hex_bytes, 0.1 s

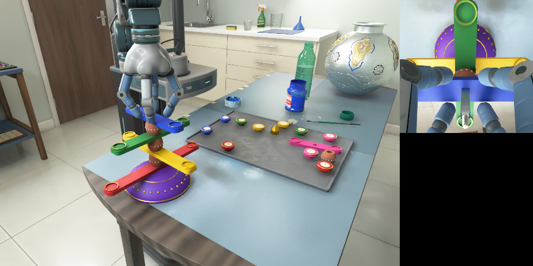R -115 246 614, 0 100 -1, 4 -1 -100, 52, tips 0 -36 157, 34 0 157, 0 34 157, -34 0 156. Base. Camera 458, 0 45 89, 100 1 0

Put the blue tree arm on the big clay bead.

8008008008008008009FF8008147FF8008008008007EA7F78138007FD800800800
